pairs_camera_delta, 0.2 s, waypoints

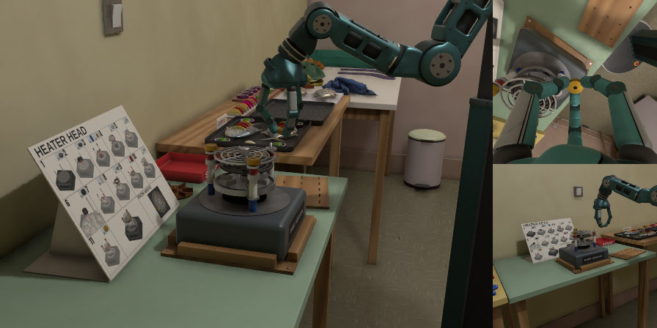R 81 -80 1244, -1 95 30, 98 7 -20, 20, tips 0 -18 153, 16 9 152, -16 9 153. Base. Camera 517, 1 -95 -30

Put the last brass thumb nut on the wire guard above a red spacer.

position x=-17 y=+1 z=-34 rotation rx=+0.1 ry=-5.2 rz=-1.7 grip=-15 thumb thumb_x=+0 thumb_y=+8 thumb_z=-3 index index_x=-10 index_y=-7 index_z=-5 middle middle_x=+10 middle_y=-5 middle_z=-4 | base forward=+0 left=+0 turn_left=+0.0
